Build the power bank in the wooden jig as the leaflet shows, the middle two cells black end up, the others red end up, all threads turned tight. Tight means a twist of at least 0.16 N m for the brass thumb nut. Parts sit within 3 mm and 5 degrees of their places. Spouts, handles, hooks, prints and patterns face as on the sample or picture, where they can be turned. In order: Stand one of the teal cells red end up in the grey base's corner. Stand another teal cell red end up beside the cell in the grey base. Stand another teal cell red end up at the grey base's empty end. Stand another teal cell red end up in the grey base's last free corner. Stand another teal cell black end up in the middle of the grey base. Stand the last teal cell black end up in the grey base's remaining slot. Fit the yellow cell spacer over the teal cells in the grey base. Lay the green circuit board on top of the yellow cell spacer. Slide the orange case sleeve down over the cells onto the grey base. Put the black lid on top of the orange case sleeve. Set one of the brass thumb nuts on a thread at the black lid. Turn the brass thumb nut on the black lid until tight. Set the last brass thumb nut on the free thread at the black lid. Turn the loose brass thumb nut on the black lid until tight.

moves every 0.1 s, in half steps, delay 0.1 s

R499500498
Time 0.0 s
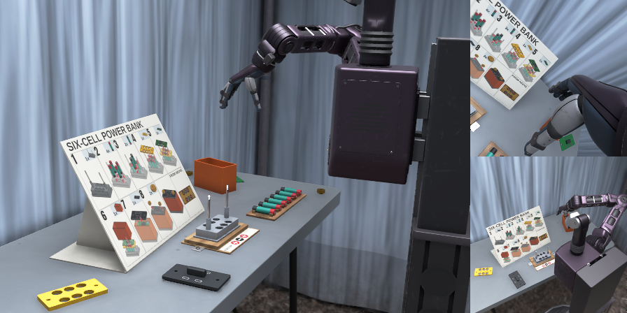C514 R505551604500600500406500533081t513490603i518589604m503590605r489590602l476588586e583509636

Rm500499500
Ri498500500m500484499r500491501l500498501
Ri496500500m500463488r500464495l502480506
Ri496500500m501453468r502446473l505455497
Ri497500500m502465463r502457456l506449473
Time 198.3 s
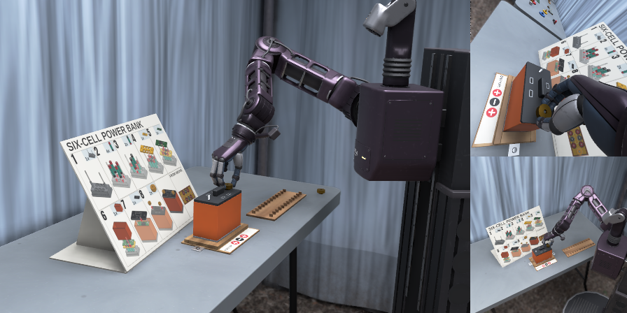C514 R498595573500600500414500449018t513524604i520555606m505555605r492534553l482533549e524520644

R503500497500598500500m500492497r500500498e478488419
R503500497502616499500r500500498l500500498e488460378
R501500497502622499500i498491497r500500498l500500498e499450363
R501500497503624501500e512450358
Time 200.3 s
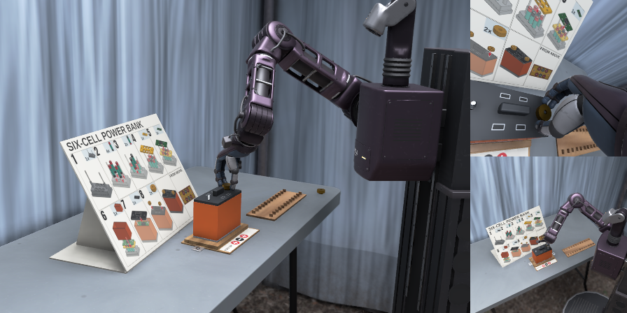C514 R498596573501600500429500571028t512519604i521560605m505560605r492533552l482532547e526508608

R503500501498380501500l500500501e487520618
R500500500498380501500r500501503l500500501e487538633
R500498500498382501500l500500501e496546636
R502498499498390501500r500500501l500500501e503552625
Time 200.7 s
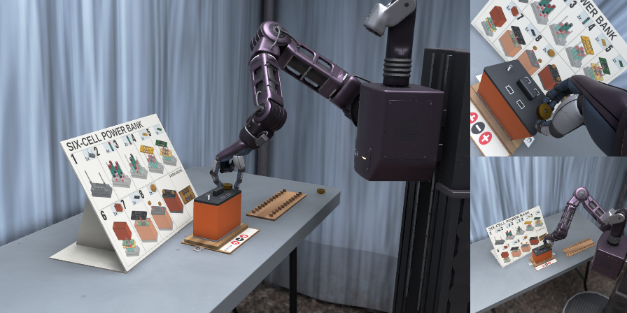C514 R499596573501600500400501509028t512519604i520560605m505560605r492534554l482532548e524510625

R500498500499408503500e508544600
R500500500499436503500t500505500i500494500m500495500l500501501e508534566
R499500496500466500500
R500500496500486500500i500494500m500495500
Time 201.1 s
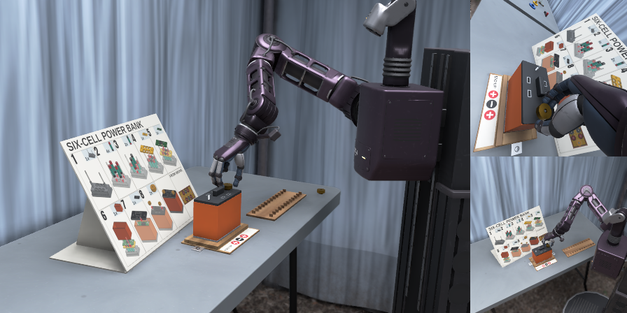C514 R499595574499600500413499450026t512520604i520559606m505559605r492534555l482532549e525518644

R501498497500494500500i500500499m500501500
Rt501505499i500497499m500499499
R502500499500500500500t501511497i499494498m500496498r500500498l501500498
R501500497500516500500t501515496i499491498m500492498
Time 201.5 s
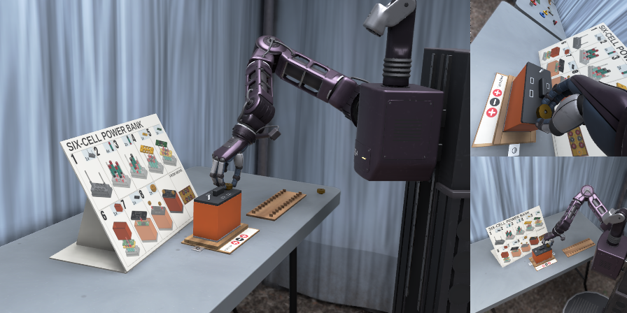C514 R499595573499600500417500444021t513523604i520556605m505557605r492534555l482533550e525519646

R501500497500542500500m500493498r500500497
R501500497502572499500m500493498l500500498
R501500497502598499500t502511497i499493498m500494498r500500498e476490421
R501500497500614500500t502509498i499495499m500495499r500500498l500500498e487460383
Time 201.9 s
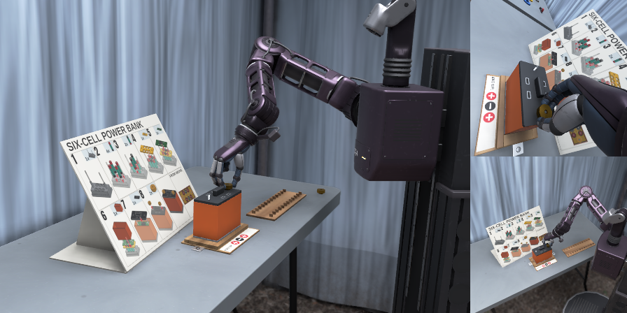C514 R498596573500600500404500473018t512524604i520554605m505556605r492534552l482533547e522519637

R501500497500622500500t502511497i499494498m500494498r500500498l501501498e502448364
R501500497503622501500t502512496i499493498r500500498e514450362
R502500499502624499500t502514496m499493497r500500498l500501498e522462367
R500500500501624502500r500500498e517482388
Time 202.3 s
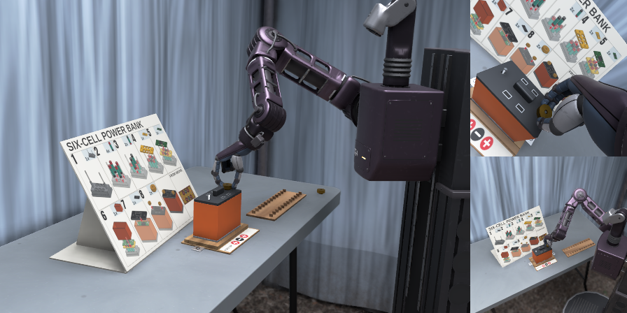C514 R498596573500600500413500549018t512524604i521554605m506555605r492534550l483534545e524510612

R500498500501624502500i498493498r500501498l500500498e510504413
R500500500500612500500l500501499e509510428
R502500499500592500500e514504437
R501498497500564500500e515500454
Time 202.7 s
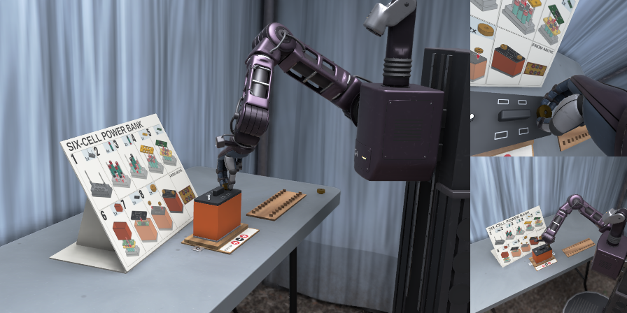C514 R498596573500600500472500596018t512524604i520554605m505555605r492535548l482535543e526511597

R501498497500532500500r500501499
Rt502512497i499494499m500495499
Rt502509498i499495499m500495499
Rr499501499
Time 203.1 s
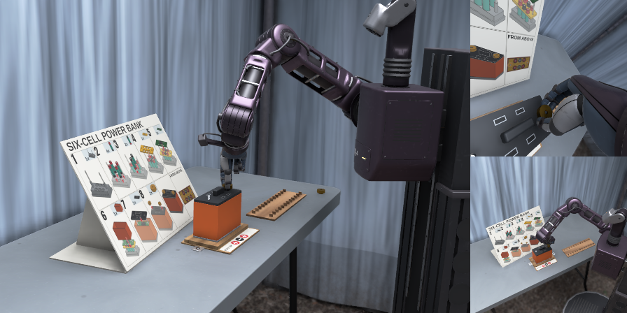C514 R498596573500600500492500600018t513524604i520554606m505556605r492535547l482535543e527511594

Rt501507498i500496499m500496499
R502500499500498500500t500503499i500499499m500499499r501500500
R504500499500496500500t500499500i500501500m500501500r501499500
R504500499500496500500t500497500i500503500m500503500
R504500500500492500500t500496500i500504500m500504500
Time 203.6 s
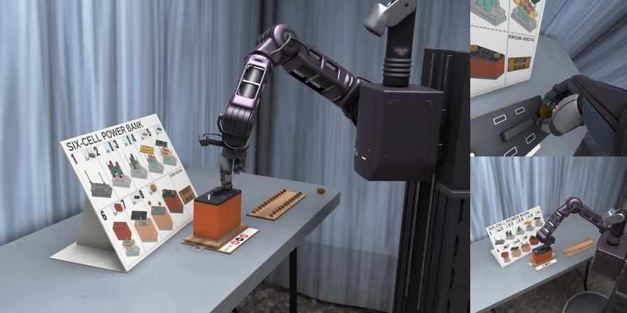C514 R498596573500600500490500600022t513522604i520556606m505557605r492535547l482535543e527511594

R503500501500472500500e491500523
R503500501500446500500i500503500m500501500r500500501l500500501e485502544
R502500499500416500500r499499503l500498502e481504563
R502498499500396500500r499499506l501498505e497484559
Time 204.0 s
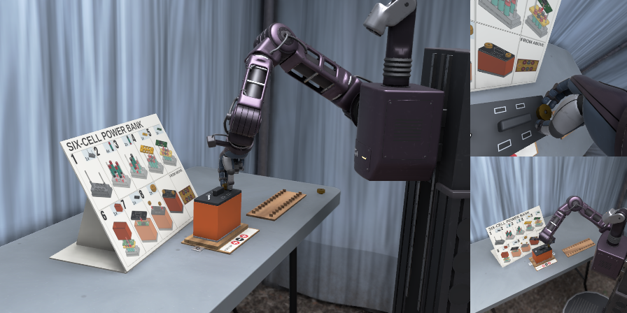C514 R498596573500600500460500592028t512519604i520560605m505560605r492535548l482535544e525511601

R502498499500386500500l500499503
R504498499500380500500e504478573
R504500499500378500500r500500502l500500501e489508607
R502498499498382501500r500500502e488526625
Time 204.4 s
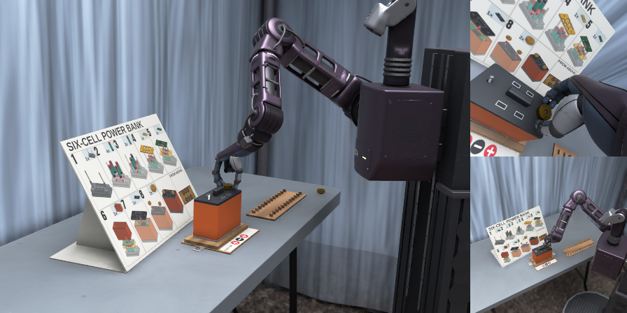C514 R499596573501600501407500537028t512519604i520560605m505559605r491534553l482534547e525508616

R500500500498382501500l500500501e492542636
R500500500498384501500r500500502l500500501e500550635
R500500500500400500500r500500501l500500501e506546611
R500498500498422501500t500504500i500494500m500495500l501499502e510538582
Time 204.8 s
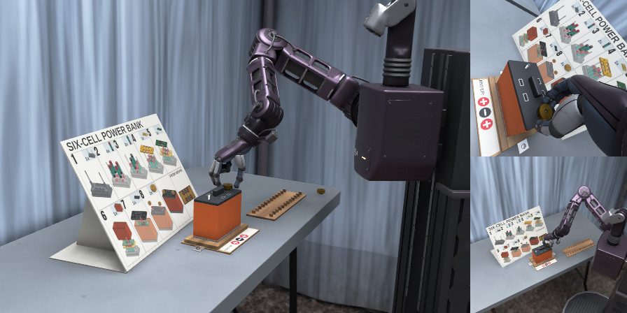C514 R499596573500600500406500465028t512519604i520560605m505559605r491534555l482533549e524516639

R499498498498452501500
R500498496500476500500t500504500i500494500m500495500
R503500497500492500500t500504500i500500499m501500499
R503500497500496500500t500499500i500497499m501499499
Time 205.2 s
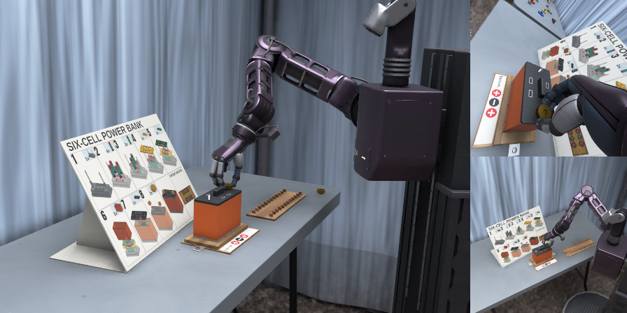C514 R498595573500600500417500445021t512522604i520556606m505556606r492534555l482532550e525518645

Rt501505499i499495499m500496499r500500499l500500499
R502500499500506500500t502511497i499492498m500492498r500500497l500500498
R504500499502528499500t502515496i499491498m499491497
R504500499502556499500t502514496l501500498
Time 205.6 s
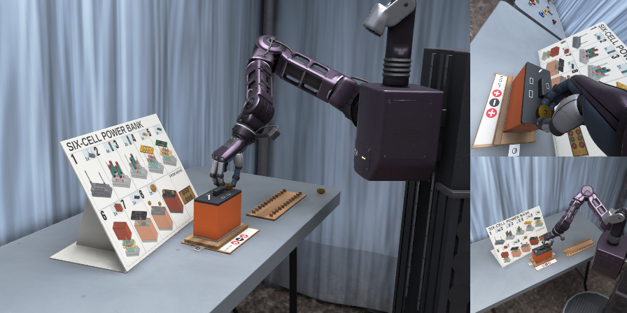C514 R498596573500600500416500446019t512523604i520555605m505555605r492534554l482533549e525519645

R503500497502586499500r500500498l501501498
R501500497500608500500r500500498e480482403
R501500497501620502500r500500498l500500498e493454370
R501500497503624501500r500500498l500500498e508446358
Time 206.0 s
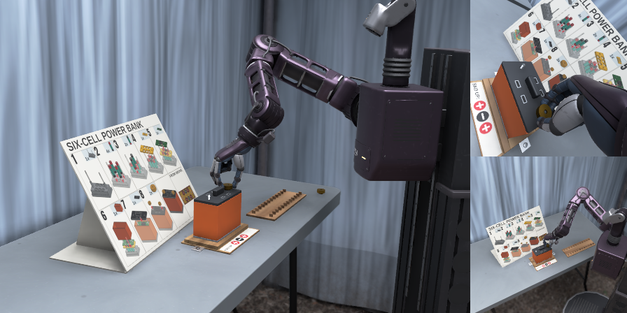C514 R498596573501600499400501509018t512524604i521554606m504554605r492534551l483533546e522515629

R501500497503626501500e519454358
R501500497503626501500r500500498l500501498e522472372
R499498498501626502500
R499498498501622502500e507510418
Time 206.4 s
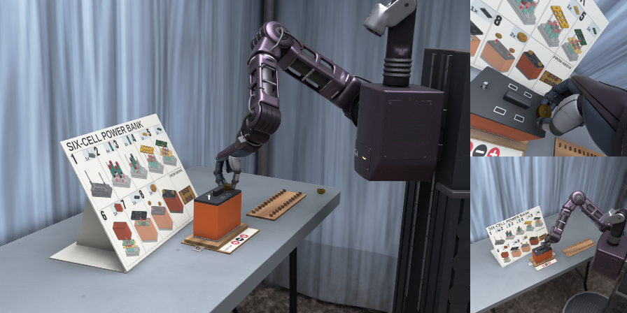C514 R498596573500600500431500572017t512524604i521554606m504554605r492534549l482534544e524510610

R499500498500606500500r500501499l500501499e512506431
R501498497500582500500e517498438
R501498497500548500500
hold
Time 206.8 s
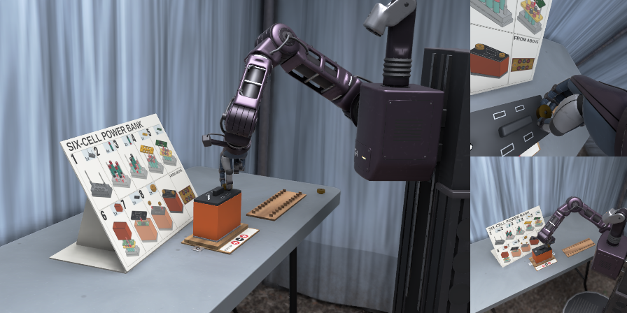C514 R498596573500600500491500600017t511524604i521554606m504554605r492535548l482535543e527511595

Rt505513496r500501499
R502500499500500500500
hold
Rt502507499i499496499m500497499
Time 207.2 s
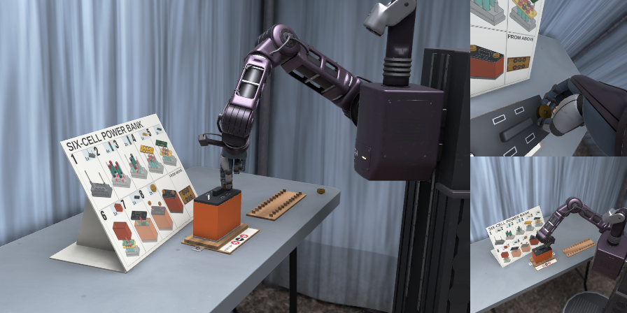C514 R498596573500600500492500600018t511524604i521554606m504554605r492535547l482535543e527511595

R502498499500498500500t499500500i500499500m500500501r500499500
R502500499500496500500t500498500i500502500m500502500
R504500499500494500500t500496500i500504500m500504500
R504500499500482500500i500504500e499498509
R502498499500462500500t500498500m500503500e494498524
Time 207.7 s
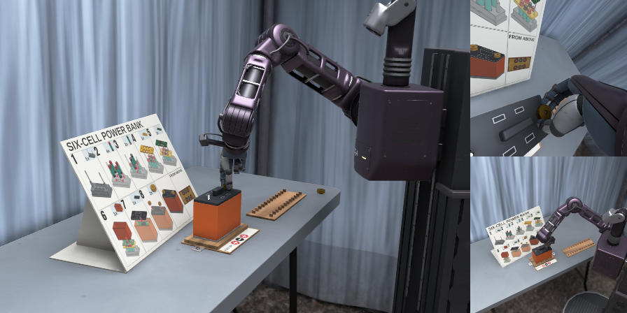C514 R498596573500600500490500600022t510521604i521556606m504557605r492535547l482535543e527511595

R503500501500438500500t501499500i500503500r500500502l500500501e485502546
R503500501500414500500i499502500r500499503l500499503e488496558
R502500499500398500500t502499501m501501500r500499506l501498504e503480552
R501498497500390500500i499500500l500499504e507476557
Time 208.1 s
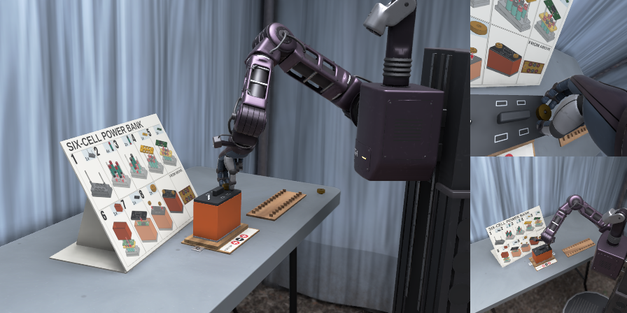C514 R498596573500600500447500585028t511519604i521560606m504559605r492534550l482534545e525509604

R504498499500392500500t501500500e499488575
R504498499500392500500r500500502l500500502e485514606
R503500501498390501500e484530622
R500500500498390501500r500500502l501499502e492538625
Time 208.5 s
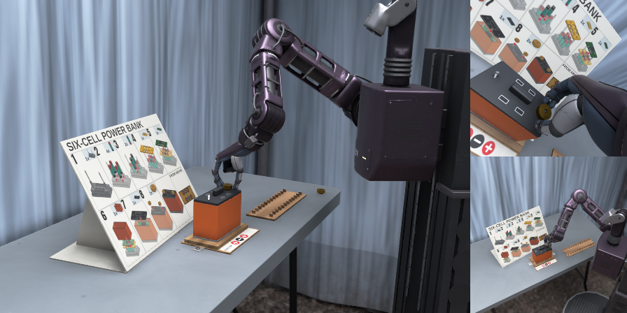C514 R499596573501600501404500529028t512519604i520560606m505560605r492533554l482533548e524510622

R500498500498398501500l500500501e501538615
R502498499501418502500l500500501
R502500499501442502500t500505500i500493500m500495500e505528562
R500504496500468500500
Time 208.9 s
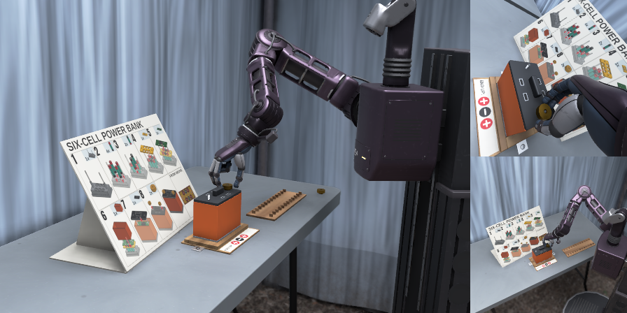C514 R499595573500600500405500468028t512519604i520560606m505560605r492533556l482533550e524516639

R500504496i500493500m500495500
R502502495500494500500t500504500i500499499m500500499
R503502497500498500500t501508498i499495498m500496498r500500499
R503502497500500500500t502516495i499491497m500492497r500500498l500500498
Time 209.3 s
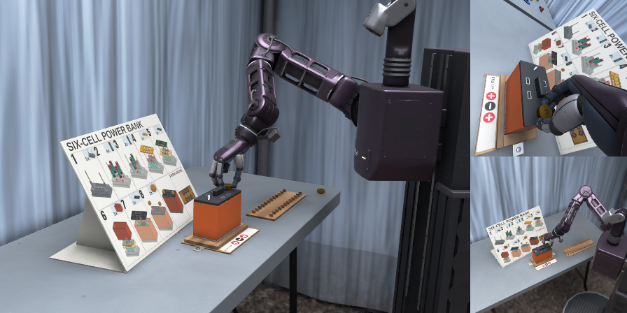C514 R499596573500600500409500458020t512523605i520555606m505557605r492533556l482533550e524517641

R501500497500510500500t503522491i498487495m499488495r500500497l501500498
R501500497500524500500t502521492i498487496
R501500497500542500500t502521492i498487496m499488496r500500498l501500498
R501500497502558499500t502514496i499491498m500491498r500500498e488494451
